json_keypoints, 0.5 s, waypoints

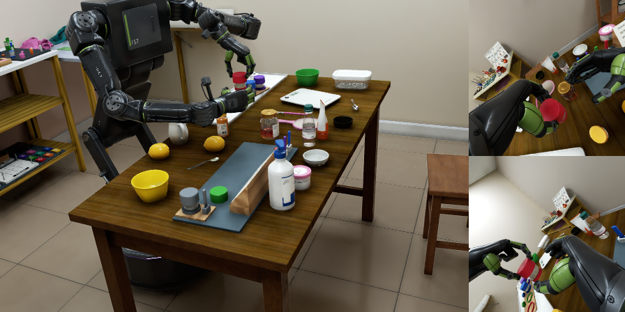R 483 78 956, -61 79 -2, 79 61 0, 66, tips 15 6 125, 21 87 126, 4 88 125, -12 88 122, -27 87 110. L 431 155 982, -1 0 -100, -91 -42 1, 45, tips 16 -15 124, 24 -75 126, 5 -74 125, -10 -43 56, -22 -42 51. Base. Camera 1586 -1136 1514, -61 65 -45, 75 65 -9
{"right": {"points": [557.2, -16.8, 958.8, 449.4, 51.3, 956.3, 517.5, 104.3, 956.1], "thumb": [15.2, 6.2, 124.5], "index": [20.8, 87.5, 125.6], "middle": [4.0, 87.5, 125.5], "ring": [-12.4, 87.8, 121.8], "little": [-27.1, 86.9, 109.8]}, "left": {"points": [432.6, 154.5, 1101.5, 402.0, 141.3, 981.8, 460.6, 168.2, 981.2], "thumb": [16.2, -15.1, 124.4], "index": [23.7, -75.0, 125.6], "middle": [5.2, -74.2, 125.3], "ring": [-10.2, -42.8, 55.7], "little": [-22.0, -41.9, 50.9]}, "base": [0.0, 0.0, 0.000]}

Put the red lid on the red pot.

{"right": {"points": [542.6, 18.7, 923.5, 427.4, 73.2, 923.9, 488.4, 134.2, 923.7], "thumb": [15.3, 6.3, 124.6], "index": [20.8, 87.7, 125.6], "middle": [4.1, 87.1, 125.9], "ring": [-12.4, 88.3, 121.6], "little": [-27.8, 89.7, 108.9]}, "left": {"points": [440.7, 118.1, 1090.7, 417.5, 105.6, 971.0, 460.8, 130.4, 970.4], "thumb": [17.2, -53.1, 113.4], "index": [21.9, -55.5, 120.3], "middle": [5.9, -56.2, 119.2], "ring": [-10.5, -42.2, 56.1], "little": [-21.6, -41.9, 51.1]}}
